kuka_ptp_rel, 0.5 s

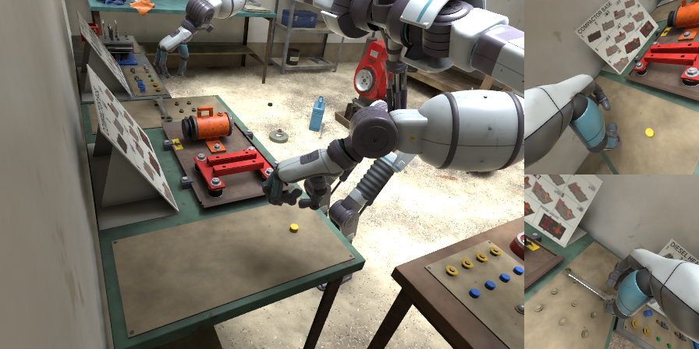R joints 126 82 -114 115 60 -46 42, 665 -448 147, 1 0 -100, 100 6 1, 32, tips 21 32 153, 33 84 155, 9 84 154. L joints 87 84 -76 119 73 -41 11, 610 390 122, 1 0 -100, -88 47 -1, 17, tips 24 -32 133, 25 -85 135, 9 -54 93. Torso joints 453. Base. Camera 978 856 608, -42 -70 -57, -89 44 12

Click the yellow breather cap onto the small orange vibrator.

R: PTP_REL {A1 1.36, A2 3.27, A3 2.02, A4 1.89, A5 3.43, A6 -2.28, A7 -4.78}
L: PTP_REL {A1 -3.70, A2 -1.48, A3 -1.65, A4 -2.91, A5 15.67, A6 3.41, A7 -29.77}
L: GRIP(17.1)
